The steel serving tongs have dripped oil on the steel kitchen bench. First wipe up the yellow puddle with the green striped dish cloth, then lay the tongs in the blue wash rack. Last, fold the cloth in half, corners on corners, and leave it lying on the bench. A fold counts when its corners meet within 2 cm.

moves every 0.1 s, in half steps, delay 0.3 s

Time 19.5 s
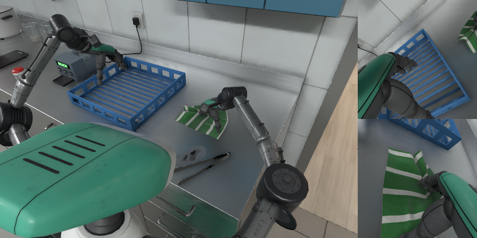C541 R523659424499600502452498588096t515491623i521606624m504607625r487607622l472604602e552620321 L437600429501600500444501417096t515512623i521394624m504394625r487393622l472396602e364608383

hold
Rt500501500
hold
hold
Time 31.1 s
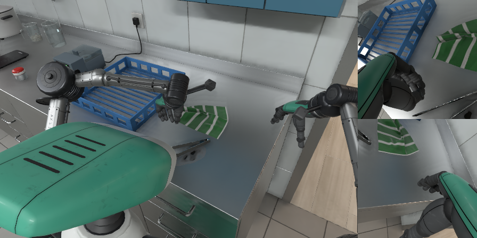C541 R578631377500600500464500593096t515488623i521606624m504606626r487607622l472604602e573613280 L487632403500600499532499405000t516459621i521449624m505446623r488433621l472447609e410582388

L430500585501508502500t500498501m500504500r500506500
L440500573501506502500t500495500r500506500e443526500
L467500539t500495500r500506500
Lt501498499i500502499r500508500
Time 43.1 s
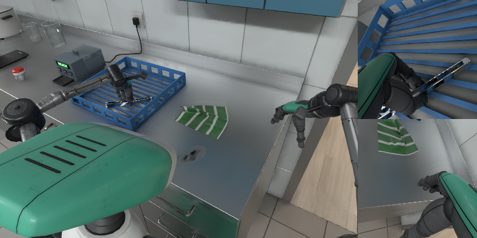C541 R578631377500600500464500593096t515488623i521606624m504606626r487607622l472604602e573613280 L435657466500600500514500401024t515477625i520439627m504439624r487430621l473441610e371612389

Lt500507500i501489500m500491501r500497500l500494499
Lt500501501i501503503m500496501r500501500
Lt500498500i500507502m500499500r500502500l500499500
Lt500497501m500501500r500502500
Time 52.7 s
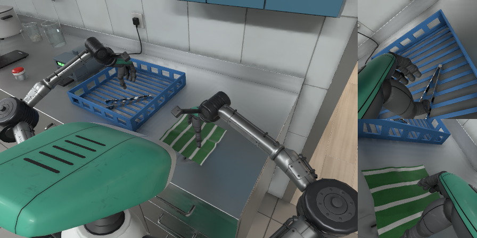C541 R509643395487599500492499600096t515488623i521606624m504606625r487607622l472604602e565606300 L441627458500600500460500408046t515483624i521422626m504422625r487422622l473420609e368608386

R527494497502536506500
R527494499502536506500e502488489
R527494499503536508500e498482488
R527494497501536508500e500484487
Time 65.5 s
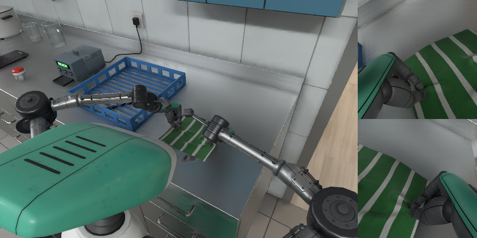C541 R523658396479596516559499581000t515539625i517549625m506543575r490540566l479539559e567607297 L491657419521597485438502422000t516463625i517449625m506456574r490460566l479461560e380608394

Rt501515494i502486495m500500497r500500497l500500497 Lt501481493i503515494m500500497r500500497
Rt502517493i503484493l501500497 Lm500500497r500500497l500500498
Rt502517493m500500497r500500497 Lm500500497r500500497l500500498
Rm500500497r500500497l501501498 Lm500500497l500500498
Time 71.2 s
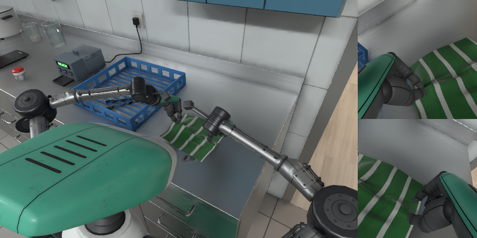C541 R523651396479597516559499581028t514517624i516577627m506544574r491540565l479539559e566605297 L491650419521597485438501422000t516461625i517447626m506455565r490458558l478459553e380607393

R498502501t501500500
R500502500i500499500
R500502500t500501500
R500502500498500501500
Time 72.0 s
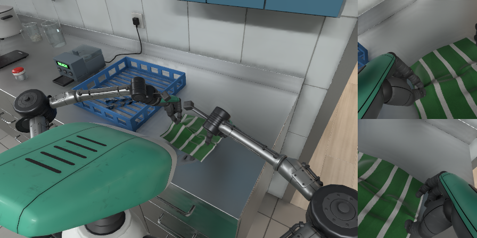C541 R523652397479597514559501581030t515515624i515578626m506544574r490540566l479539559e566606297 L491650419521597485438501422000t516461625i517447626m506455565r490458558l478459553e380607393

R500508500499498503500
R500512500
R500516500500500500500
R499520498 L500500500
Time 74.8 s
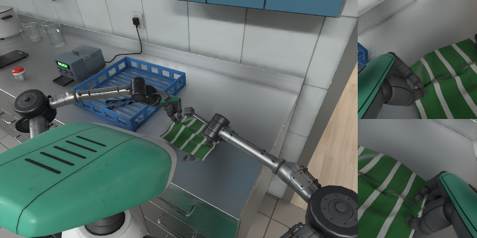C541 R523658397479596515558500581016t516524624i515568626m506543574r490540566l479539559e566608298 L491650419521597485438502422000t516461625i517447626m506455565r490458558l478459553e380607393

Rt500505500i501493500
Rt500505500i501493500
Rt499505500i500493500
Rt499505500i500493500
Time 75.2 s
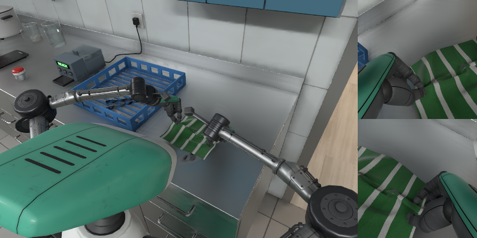C541 R523658397478596515558500581006t516530625i516559626m506544574r490540566l479539559e566608298 L491650419521597485438502422000t516461625i517447626m506455565r490458558l478459553e380607393

Rt499505500i501493499
Rt499506500i501492498
Rt499506499
Rt499507499
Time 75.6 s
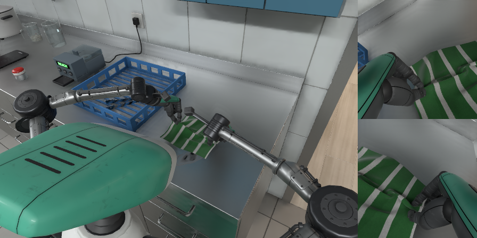C541 R523658397478596515558500581000t516535625i517552626m506544574r490540566l479539559e566608298 L491650419521597485438502422000t516461625i517447626m506455565r490458558l478459553e380607393

Rt499507498i501494498
Rt500513496i502488496m500500497r500500497l500500498
Rt501517493i503483493l501500497
Rm500500497
Rm500500497r500500497l501501497
Rt500517494m500500497
Rm500500497r500500497l500500498
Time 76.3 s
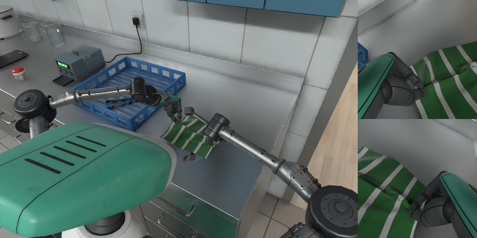C541 R523658397478596515558501581000t517536625i518551626m506544571r490540563l479539557e566608298 L491650419521597485438502422000t516461625i517447626m506455565r490458558l478459553e380607393

Rm500500497r500501497l500500498
Rm500500497l500500498
R498500501m500500497r500501497l500501498
R498496501m500500497l500501498 L500498500
R498484501m500501498r500501498 L500496500
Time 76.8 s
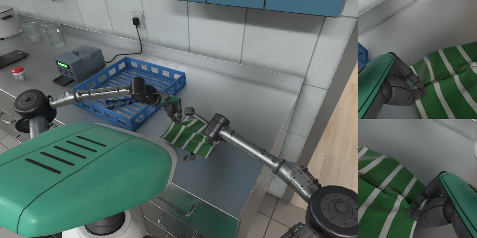C541 R523658397478596515558501581000t517536625i518551626m506544567r490540559l479540554e566608298 L491650419521597485438502422000t516461625i517447626m506455565r490458558l478459553e380607393

R499474498t499515495i501486494m500501498l500501499 L500492500
R501466497t499511497i500491496r500501499l500501499 L499484498
R502464499t499509497i500492497r500501500 L499478498
R502458499m500500501l501500501e495480498 L500466500
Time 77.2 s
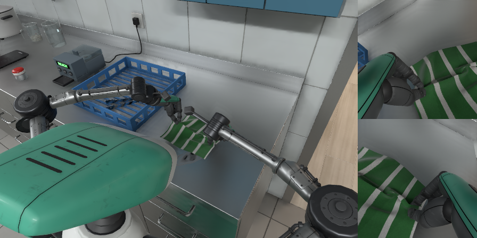C541 R523655397478597515558501581000t517536625i519551626m506545563r490541557l478541552e566607298 L491649419521597485438501422000t516461625i517447626m506455565r490458558l478459553e380607393

R502454499m500500502r500501501l501499501e495480498 L501454502
R502452499e495480498 L501446502e503486497
R502458499r500500501e495484498 L500450500e505484496
R502468499l500500501 L500462500e505486496
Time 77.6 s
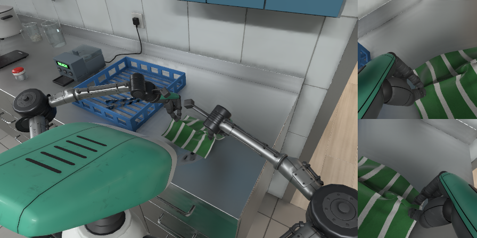C541 R523647397478597515558501581000t516536625i517551626m506545564r490542557l478542552e565603297 L491642419521597485438502422000t516461625i517447626m506455565r490458558l478459553e381604393

R502476499 L503470501e503486497
R502488499 L500486500
R500494500
hold
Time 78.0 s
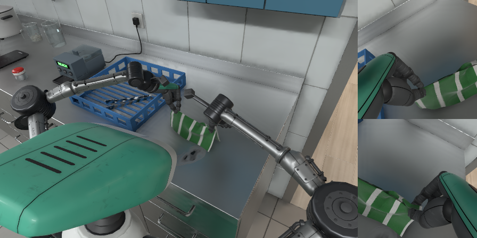C541 R523640397478597515558501581000t516536625i517551626m506545565r490542558l478541553e565601296 L491634420521597485438502422000t516461625i517447626m506455565r490458558l478459553e382601392

hold
R500500500
hold
hold
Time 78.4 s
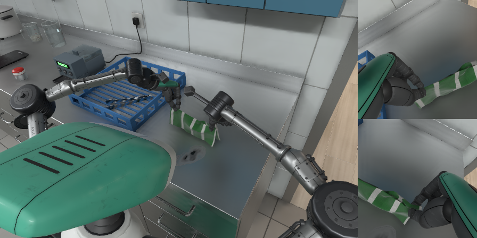C541 R523639397478597515558501581000t516536625i517551626m506545565r490542558l478541553e564600296 L491633420521597485438501422000t516461625i517447626m506455565r490458558l478459553e382601392

hold
hold
hold
hold
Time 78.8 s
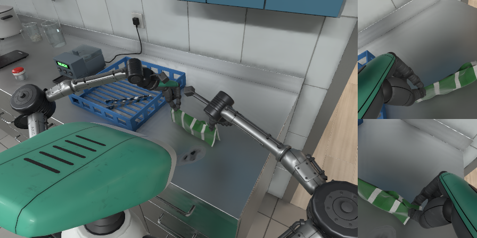C541 R523639397478597515558501581000t516536625i517551626m506545565r490542558l478541553e564600296 L491633420521597485438502422000t516461625i517447626m506455565r490458558l478459553e382601392

hold
hold
hold
hold
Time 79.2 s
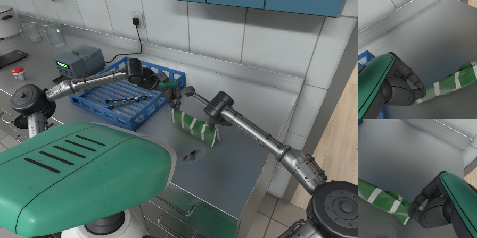C541 R523639397478597515558501581000t516536625i517551626m506545565r490542558l478541553e564600296 L491633420521597485438502422000t516461625i517447626m506455565r490458558l478459553e382601392

hold
hold
hold
hold
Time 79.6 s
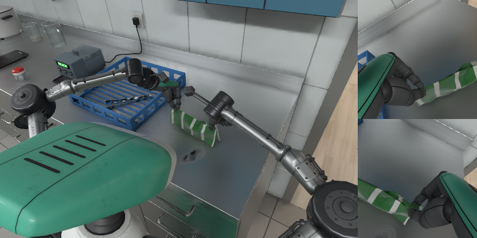C541 R524639397478597515558501581000t516536625i517551626m506545565r490542558l478541553e565600296 L491633420521597485438502422000t516461625i517447626m506455565r490458558l478459553e382601392

hold
hold
hold
hold
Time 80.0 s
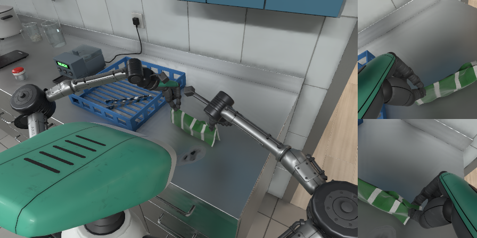C541 R524639397478597515558501581000t516536625i517551626m506545565r490542558l478541553e564600296 L491633420521597485438502422000t516461625i517447626m506455565r490458558l478459553e382601392

hold
hold
hold
hold
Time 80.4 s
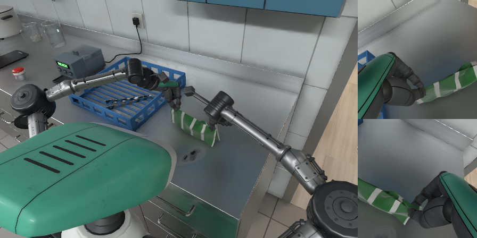C541 R524639397478597515558501581000t516536625i517551626m506545565r490542558l478541553e564600296 L491633420521597485438502422000t516461625i517447626m506455565r490458558l478459553e382601392

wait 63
R503500503 L504500505
R508500510 L508500512
R513500519 L516500522
R517500526 L522500528
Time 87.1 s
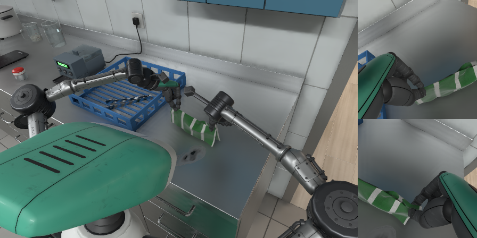C541 R524639397478597515558501581000t516536625i517551626m506545565r490542558l478541553e564600296 L491633420521597485438502422000t516461625i517447626m506455565r490458558l478459553e382601392

R520504529 L526506533
R523508530 L527510535
R522510528 L524512534
R519510525 L521514531
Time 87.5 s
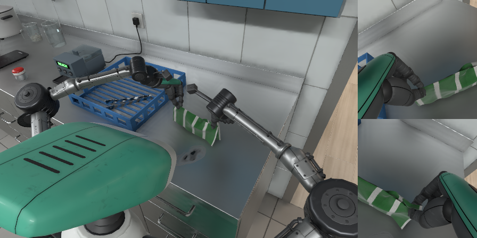C541 R527640401478597515558501581000t516536625i517551626m506545565r490542558l478541553e564602299 L495634425521597485438501422000t516461625i517447626m506455565r490458558l478459553e387601394

R513510519 L516512522
R508506512 L510506516e513496502
R504502505 L504502507
hold
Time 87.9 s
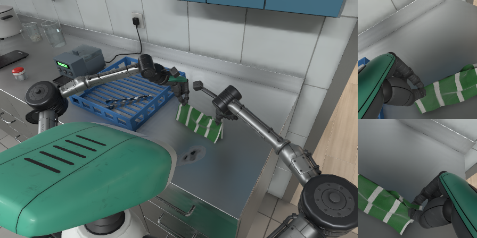C541 R531642407478597514558501581000t516536625i517551626m506545565r490542558l478541553e563604302 L500637432521597485438501422000t516461625i517447626m506455565r490458558l478459553e393602396

hold
R500498500
hold
hold
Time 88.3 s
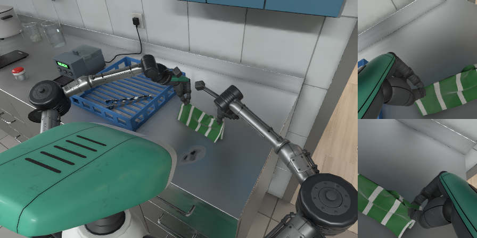C541 R532643408478597515558501581000t516536625i517551626m506545565r490542558l478541553e563604303 L501637433521597485438502422000t516461625i517447626m506455565r490458558l478459553e394601396

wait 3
R501504504 L503504503
R504508507 L508512510
R511516515 L513522519
R516522522e496508512 L517530526
R518528523e494508515 L520536529
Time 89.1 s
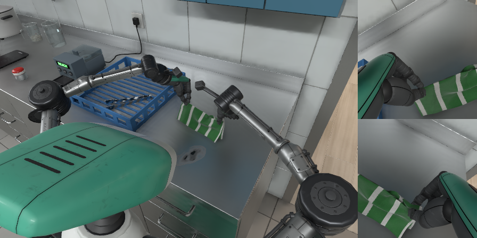C541 R532644409478597515558501581000t516536625i517551626m506545565r490542558l478541553e563605303 L501638434521597485438502422000t516461625i517447626m506455565r490458558l478459553e394601396

R518526523 L523538530
R516524522 L522536528
R515524520 L520534527
R515524520 L517532526
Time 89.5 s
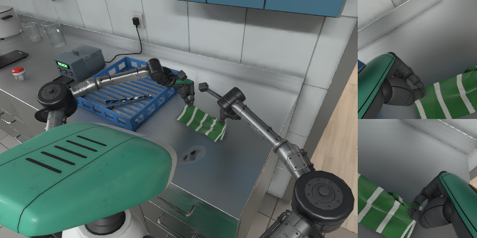C541 R536649414478597514558501581000t516536625i517551626m506545565r490542558l478541553e562607306 L506646441521597485438501422000t516461625i517447626m506455565r490458558l478459553e400604398

R515520518 L517528524
R512516517 L515524520e520506502
R511514515 L512518517
R508508510 L508512512
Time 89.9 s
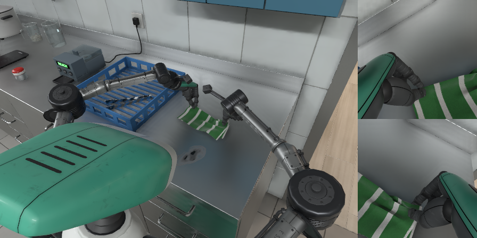C541 R539654418478597514558501581000t516536625i517551626m506545565r490542558l478541553e561610309 L510652445521597485438501422000t516461625i517447626m506455565r490458558l478459553e405607400

R504506507 L505508509
R501502504
hold
hold
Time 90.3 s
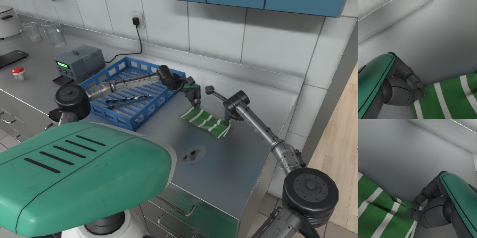C541 R541656421479597515558501581000t516536625i517551626m506545565r490542558l478541553e560611310 L512656448521597485438502422000t516461625i517447626m506455565r490458558l478459553e409608400

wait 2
Rt499509498m500500501
Rt499505499i500497499m500499503r500499502l501499501
Rt499496499i498508500m500500506r500498503l500500503
Rt499491499i498516500m500500506r500499503l500499504
Rt499489499i498516499m500500506r500497504
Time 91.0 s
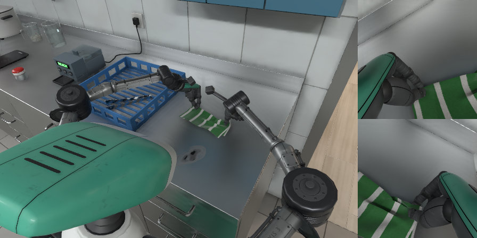C541 R541656421479597515558501581000t516536625i517552626m506544566r490542558l478541553e560611311 L512656448521597485438502422000t516461625i517447626m506455565r490458558l478459553e409608400

Ri499511500m500500502r500498503
Rt500497501i500504500m500500502r500499503l500500502
Rm500499501
hold
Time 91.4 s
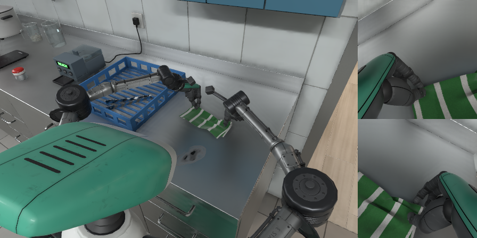C541 R541656421479597515558501581015t515526624i515567625m506544573r490539563l478540557e560611311 L512656448521597485438502422000t516461625i517447626m506455565r490458558l478459553e409608400

Rr500501502l501499502
hold
Rl501499501
hold
R500498500
R500492500
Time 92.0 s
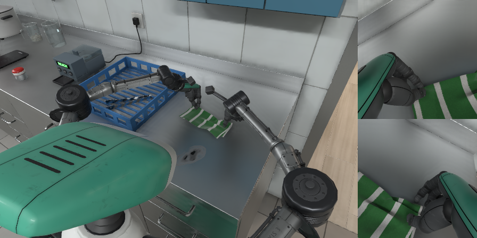C541 R541656421479597515558501581014t515526625i516568625m506543574r490540566l479539560e560611311 L512656448521597485438502422000t516461625i517447626m506455565r490458558l478459553e409608400

R499484498
R499474496
R496466495498500501500
R491462486495500504500
R483464476491500505500
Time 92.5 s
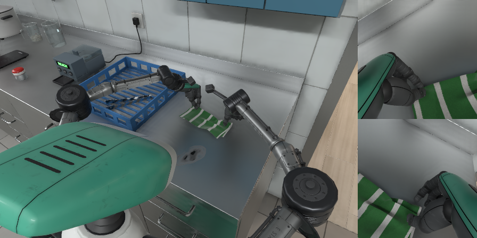C541 R541653421479597515558501581014t515526625i516568625m506543574r490540566l479539560e560610310 L512656448521597485438502422000t516461625i517447626m506455565r490458558l478459553e409608400

R475478464491500505500e505480484
R466492457491500505500
R464504451495500504500
R462512450
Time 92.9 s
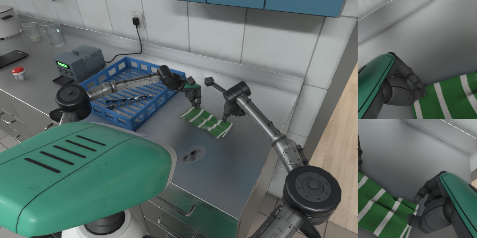C541 R537647416476596510558506581014t515526625i516568625m506543574r490540566l479539560e560607309 L512656448521597485438502422000t516461625i517447626m506455565r490458558l478459553e409609400

R462518452
R466518455e511494477
R473514465
R484508478
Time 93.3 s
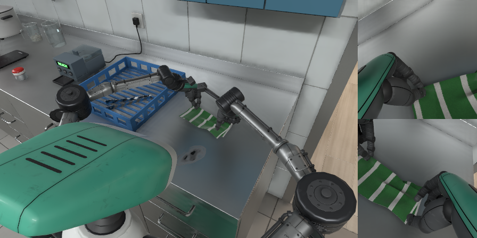C541 R530649406474596509558508581014t515526625i516568625m506543574r490540566l479539560e563606303 L512655448521597485438502422000t516461625i517447626m506455565r490458558l478459553e409609400

R492504490
R497500497 L502500499
hold
hold
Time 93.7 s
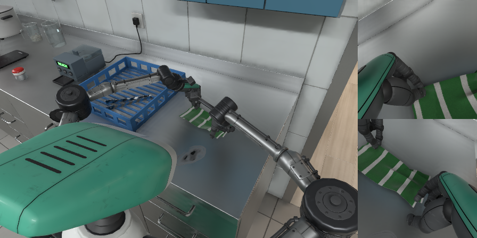C541 R526651401474596509558509581014t515526625i516568625m506543574r490540566l479539560e564606300 L512656448521597485438502422000t516461625i517447626m506455565r490458558l478459553e409609400

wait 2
R499508498
R499520498
R501528497
R502528499
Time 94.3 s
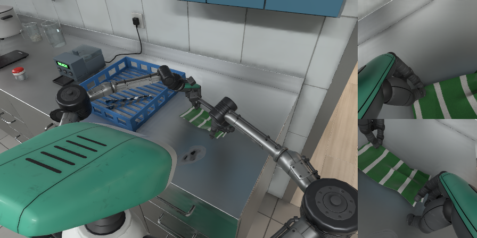C541 R525652401474596508558509581014t515526625i516568625m506543574r490540566l479539560e564606300 L512656448521597485438502422000t516461625i517447626m506455565r490458558l478459553e409609400

R500522500
R500514500
hold
R504502499i499500500
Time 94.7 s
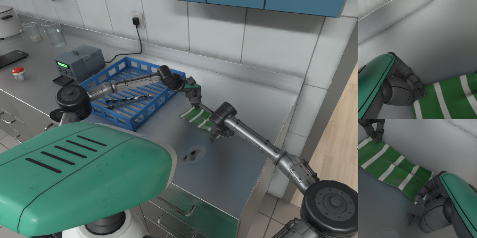C541 R526657400474596508558509581014t515526625i516568625m506543574r490540566l479539560e565608301 L512656448521597485438502422000t516461625i517447626m506455565r490458558l478459553e409609400

R510502499
R515502499
R516502499
R516502499
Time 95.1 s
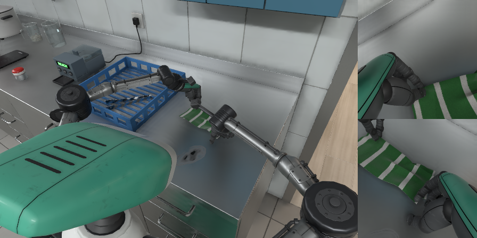C541 R526658400474596508558509581014t515526625i515566625m506543574r490540566l479539560e565609300 L512656448521597485438502422000t516461625i517447626m506455565r490458558l478459553e409609400

R515502499
R511502501i499502501
hold
R502502499i499503501
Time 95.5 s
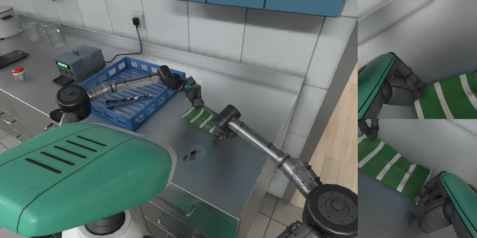C541 R530658400474596508558509581013t515526625i515566625m506543574r490540566l479539560e566609299 L512656448521597485438502422000t516461625i517447626m506455565r490458558l478459553e409609400

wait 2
R504502499i499504500
R508502497
R511502496
R513502495
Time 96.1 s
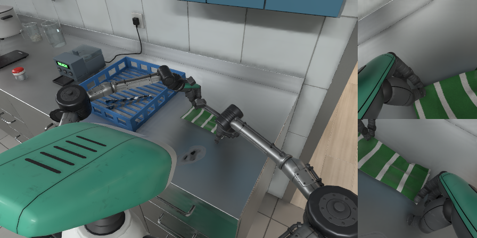C541 R530658400474596508558508581013t515526625i515566625m506543574r490540566l479539560e566609299 L512656448521597485438502422000t516461625i517447626m506455565r490458558l478459553e409609400

R511502496
R509502497
R505496496
R504486499e497488499
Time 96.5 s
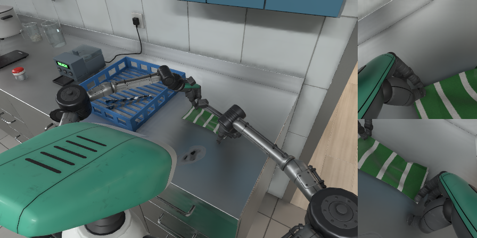C541 R533658400474596508558509581014t515526625i515568625m506543574r490540566l479539560e567610297 L512656448521597485438502422000t516461625i517447626m506455565r490458558l478459553e409609400

R504478505502500499500
R506476511503500497500t500499499
R510480522508500493500i501500500
R515486533512500492500
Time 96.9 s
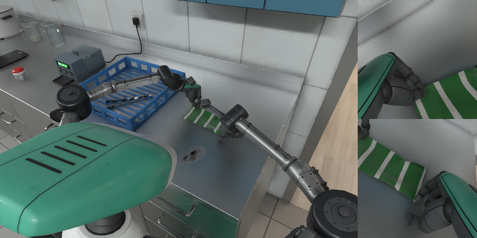C541 R534656400474596508558509581015t515526625i514569625m506543574r490540566l479539560e567608297 L512656448521597485438502422000t516461625i517447626m506455565r490458558l478459553e409609400

R515492531510500492500t500499500i500499500
R512496523509500495500
R506496513
hold
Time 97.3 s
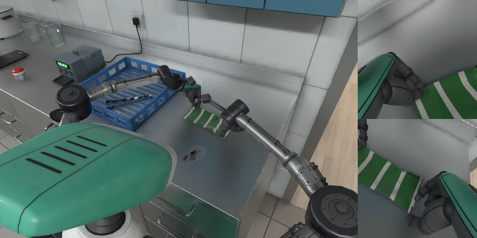C541 R537652406479597514558500581016t515525624i515569626m506543574r490540566l479539560e566608299 L512656448521597485438502422000t516461625i517447626m506455565r490458558l478459553e409609400

hold
hold
Lt500493498i500506498m500501501r500500501
Lt499501499i499498500m500501504r500500502l501502502
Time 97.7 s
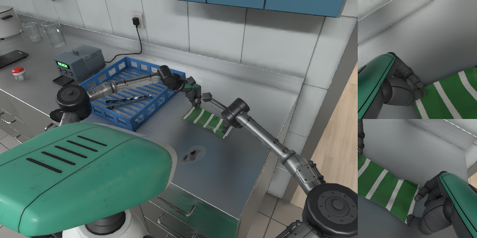C541 R538652407480596517558498581016t515525624i515569626m506543574r490540566l479539560e566608299 L512656448521597485438502422000t516461625i517447626m506455565r490458558l478459553e409609400

Lt500510499i499489500m500501507r500500504l500501504
Lt500513500i499486500m500502505r500501503l500501505
Lt500512500m500501504r500501503l500501504
Lt500506500m500500502l501501503
Lr500500502
Lm500499502r500500502
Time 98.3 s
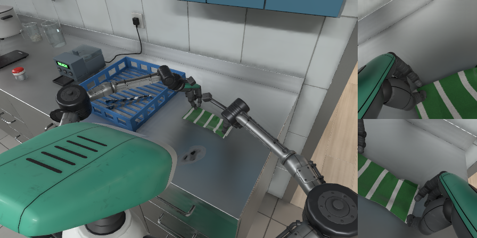C541 R538652407480596517558498581016t515525624i515569626m506543574r490540566l479539560e566608299 L512656448521597485438502422009t515470625i516436626m506457572r490459562l478460557e409609400

hold
Lr500500502
Lr500501501
Lr500501501
hold
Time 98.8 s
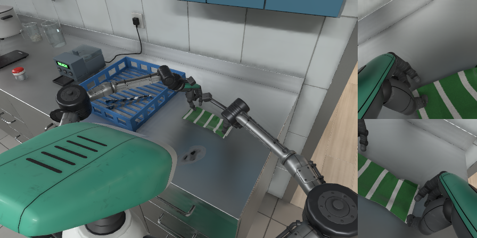C541 R538652407480596517558498581016t515525624i515569626m506543574r490540566l479539560e566608299 L512656448521597485438502422015t515474624i515432626m506456574r490460566l479461559e409609400

hold
R499496498 L497492499
R501494497 L497482499
R503486497 L496468499
R504478492 L489454499
R507462483 L477440493e477476493
R509450471 L461432484e462470488
